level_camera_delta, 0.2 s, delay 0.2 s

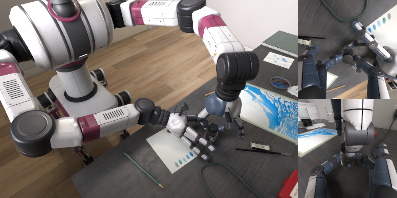R 185 527 362, 94 23 -23, -22 -9 -97, 30, tips 0 -25 144, 23 84 143, 0 23 146, -23 87 141. L 195 490 356, 0 100 0, -99 0 14, 23, tips 0 22 144, 23 -78 145, 0 -18 146, -23 -78 145. Camera 1296, -3 70 71, 100 4 0

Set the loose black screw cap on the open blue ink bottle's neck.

R499500500500500500485t500526489i500505496m500459479r500500500 L499502500501596500485t500486495i500500500m500521491r500500500
